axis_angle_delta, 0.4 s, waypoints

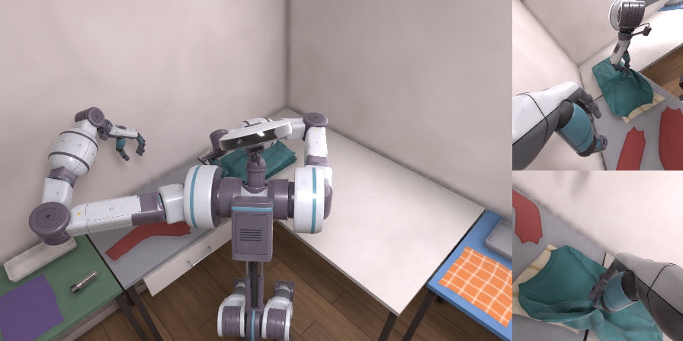R 443 222 173, -2 -18 -98, 77 63 -13, 0, tips 19 50 154, 33 60 154, 7 65 155. L 363 579 338, -3 4 -100, -74 67 5, 40, tips 21 -28 153, 30 -88 154, 6 -88 154. Base. Camera -788 -133 1292, 74 10 -66, 9 -99 -5

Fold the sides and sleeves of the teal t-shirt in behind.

right position: 1.8 2.1 -1.8; rotation: -0.51 -0.57 -0.64 11.0; thumb: 0.6 2.9 -1.1; index: -0.5 -1.6 -0.7; middle: 0.0 -0.9 -0.4
left position: -0.1 0.0 -0.1; gripper: 4.0; thumb: -0.1 0.1 0.0; middle: 0.0 -0.1 -0.1
